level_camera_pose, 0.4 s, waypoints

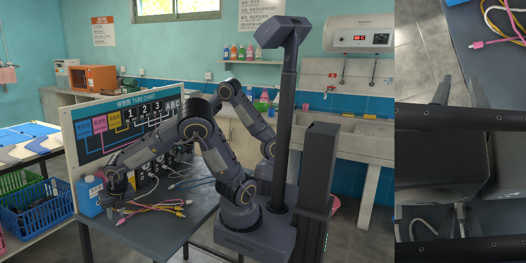R -109 630 1449, -38 90 23, 53 1 85, 17. L -294 574 846, -20 94 29, 83 0 56, 30. Base. Camera 691, 0 31 95, 100 1 0
R473658612462590523553501585017 L427644462480594529583500556030 B500500500

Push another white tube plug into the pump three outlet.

R470657614460588525553501585000 L426644462480594529583500556030
